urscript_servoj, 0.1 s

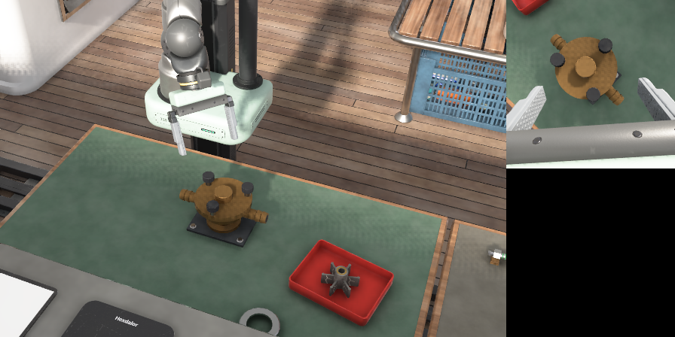R joints -67 4 -39 117 19 37 146, 446 265 215, 29 33 -90, 75 -66 0, 110. Torso joints 343. Camera 1408 740 1081, -70 -27 -66, -37 93 1
servoj([-1.1639, 0.0711, -0.6822, 2.0341, 0.3391, 0.6425, 2.5523])
rq_move(0)
set_torso([0.343])

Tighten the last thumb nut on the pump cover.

servoj([-1.1505, 0.0534, -0.6743, 2.0498, 0.3832, 0.6140, 2.4717])
